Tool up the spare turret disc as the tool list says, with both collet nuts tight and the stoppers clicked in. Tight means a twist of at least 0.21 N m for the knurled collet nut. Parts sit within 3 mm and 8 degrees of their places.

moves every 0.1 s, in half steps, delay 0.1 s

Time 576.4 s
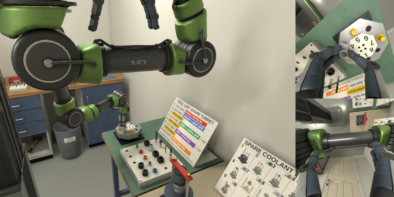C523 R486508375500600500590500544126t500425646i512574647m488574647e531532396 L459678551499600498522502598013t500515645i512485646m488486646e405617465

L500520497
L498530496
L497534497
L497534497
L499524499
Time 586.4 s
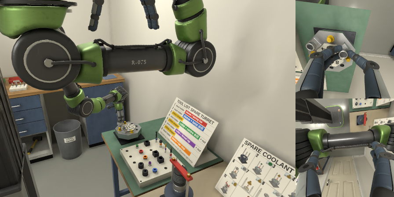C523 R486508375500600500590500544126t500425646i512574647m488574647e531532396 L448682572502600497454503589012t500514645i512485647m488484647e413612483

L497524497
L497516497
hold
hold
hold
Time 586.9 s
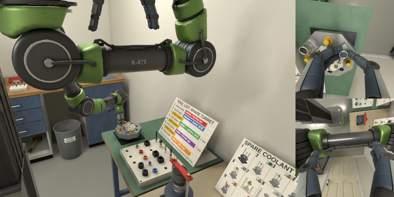C523 R486508375500600500590500544126t500425646i512574647m488574647e531532396 L447686572502600497454503589012t500515645i512486646m488484646e413612483

L500500497t500494498i500504499m500506498
Lt500498499i500501499m500502499
Lt500501500i500499500m500499500
Lt500502500i500498500m500498500
Lt500503500i500497500m500497500
Lt500504500i500496500m500496500
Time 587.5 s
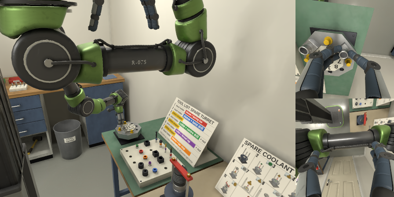C523 R486508375500600500590500544126t500425646i512574647m488574647e531532396 L447686572502600497454503589017t500517646i512484646m488482647e413612483

hold
Lt500503500m500499500
L499496499
L499486499
L501474496t500504500i500496500m500497500
L512460484t500507500i500492500m500493500
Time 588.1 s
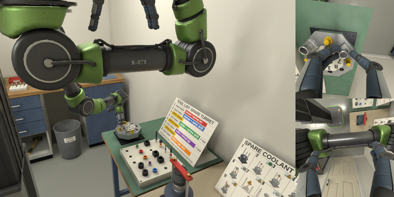C523 R486508375500600500590500544126t500425646i512574647m488574647e531532396 L448686572502600497454503589024t500521646i512481646m488480647e413612483

L530454468
L558462445
L580476427m500498500
L593494414501502501500
L597506410
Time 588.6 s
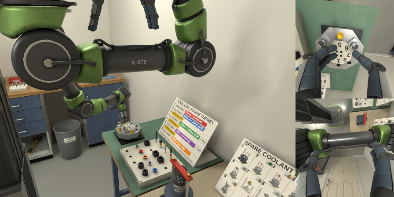C523 R486508375500600500590500544126t500425646i512574647m488574647e531532396 L457679563502600498454503589038t500528646i512473646m488473647e415613478

L597514410
L597520410500500500500
L596524411
L596528411500500500500
L594532413
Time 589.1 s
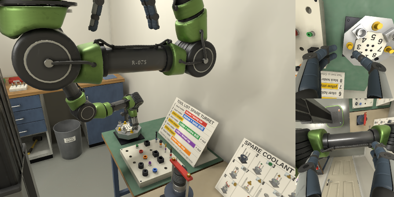C523 R486508375500600500590500544126t500425646i512574647m488574647e531532396 L478683544501600499455501589038t500528646i512473646m488473647e421613473

L593536414501500501500
L586538422
L573540432
L551540452
L528538471
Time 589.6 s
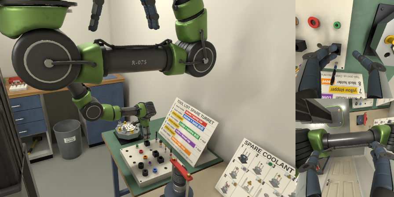C523 R486508375500600500590500544126t500425646i512574647m488574647e531532396 L495691528499600500455500589038t500528646i512473646m488473647e431610473

L510530487
L501520496
hold
hold
hold
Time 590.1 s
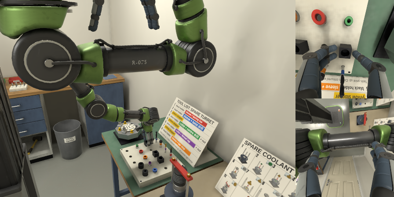C523 R486508375500600500590500544126t500425646i512574647m488574647e531532396 L498696526500600500455500589038t500528646i512473646m488473647e434608473

hold
hold
L497498500
L496498502
hold
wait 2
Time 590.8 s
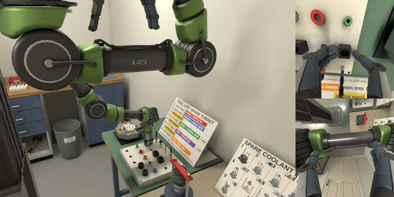C523 R486508375500600500590500544126t500425646i512574647m488574647e531532396 L498696526500600499455500589038t500528646i512473646m488473647e434608473

L497502497t500496500i500504500m500505500
Lt500495500i500505500
L497502497t500495500m500505500
L499500499t500495500i500505500m500505500
Lt500495500i500505500m500505500
Lt500499500m500501500
Lt500497499i500502500m500503499
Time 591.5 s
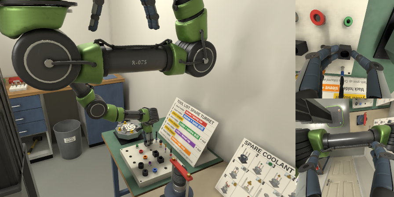C523 R486508375500600500590500544126t500425646i512574647m488574647e531532396 L498697526500600499455500589026t500522645i512479647m488479647e434608473

Lt500493497i500504498m500506498
Lt500488496i500507498m500509497
L497498500i500508497
L497486500m500509497
L499472499
L499444499
L497422503
L488410524
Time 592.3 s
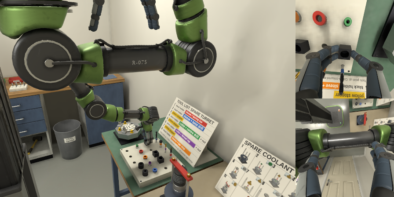C523 R486508375500600500590500544126t500425646i512574647m488574647e531532396 L498692526500600499455500589025t500521645i512479646m488479647e431610472

L476414551
L464430581
L456446604
L450462616
L448474621
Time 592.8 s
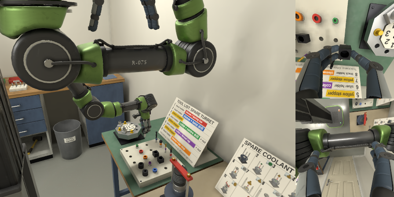C523 R486508375500600500590500544126t500425646i512574647m488574647e531532396 L491676542500600499455501589025t500521645i512479646m488479647e429610477

L445486622500500500500
L446492623
L448502616
L453508604501500499500
L464518576
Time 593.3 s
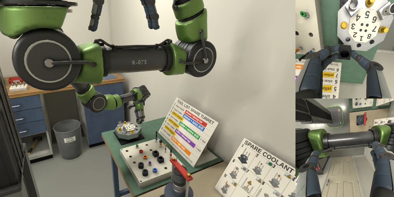C523 R486508375500600500590500544126t500425646i512574647m488574647e531532396 L482675565500600498455501589025t500521645i512479646m488479647e430604490

L478524546
L489524520
L496518504
hold
L498500496500500500500
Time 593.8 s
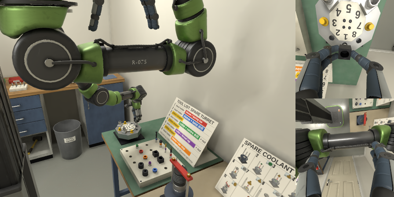C523 R486508375500600500590500544126t500425646i512574647m488574647e531532396 L478680574501600499455502589025t500521645i512479646m488479647e431602495

hold
hold
L499498499
hold
hold
hold
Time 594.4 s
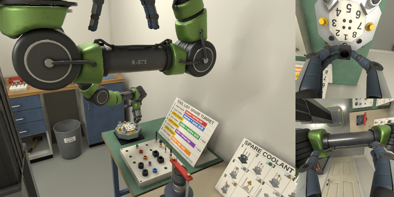C523 R486508375500600500590500544126t500425646i512574647m488574647e531532396 L478680574500600498455502589025t500521645i512479646m488479647e431602495

hold
hold
L498494496
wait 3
L500498497
L500500497503500500500
L500504497
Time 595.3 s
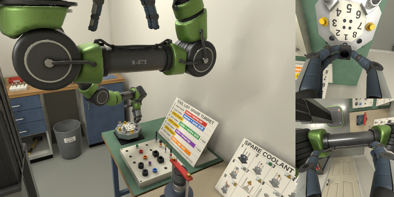C523 R486508375500600500590500544126t500425646i512574647m488574647e531532396 L478680573500600498455502589025t500521645i512479646m488479647e431602495

L497510497
L497520497
L499528499
L499534499
L499532499
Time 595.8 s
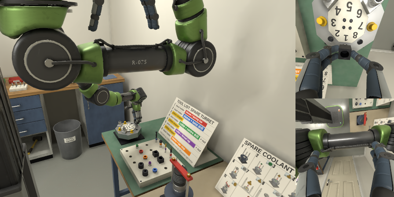C523 R486508375500600500590500544126t500425646i512574647m488574647e531532396 L479684573500600499455501589025t500521645i512479646m488479647e433601496

L497524497
L500514497
L498506496
hold
hold
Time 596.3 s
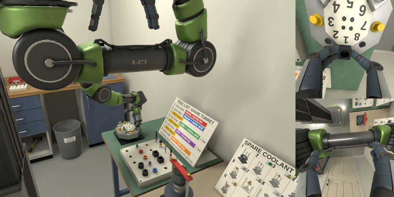C523 R486508375500600500590500544126t500425646i512574647m488574647e531532396 L479689573500600500455501589025t500521645i512479646m488479647e434599497

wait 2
Lt500495499i500504499m500505499
Lt500499500i500500501m500500501
Lt500502500i500498500m500498500
Lt500503500i500497500m500497500
Lt500504499i500496499m500496499
Lt500503500i500497500
L499498499
